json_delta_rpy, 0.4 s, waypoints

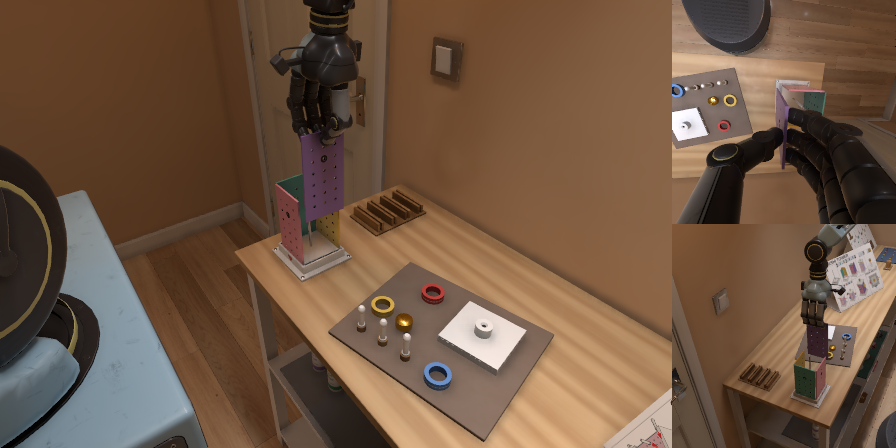R 568 324 1151, -3 12 -99, 1 99 12, 0, tips 0 -12 175, 30 10 178, 0 10 178, -30 10 178. Base. Camera 158 -308 1474, 46 68 -57, 81 -58 -3

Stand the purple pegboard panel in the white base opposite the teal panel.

{"arm": {"position": {"x": 0.6, "y": 6.5, "z": -85.2}, "rotation": {"roll": 0.1, "pitch": -0.2, "yaw": -0.3}, "thumb": {"thumb_x": 0.0, "thumb_y": 22.3, "thumb_z": -11.8}, "index": {"index_x": 0.0, "index_y": -11.2, "index_z": -5.2}, "middle": {"middle_x": 0.0, "middle_y": -13.0, "middle_z": -5.5}, "ring": {"ring_x": 0.0, "ring_y": -11.8, "ring_z": -4.9}}}
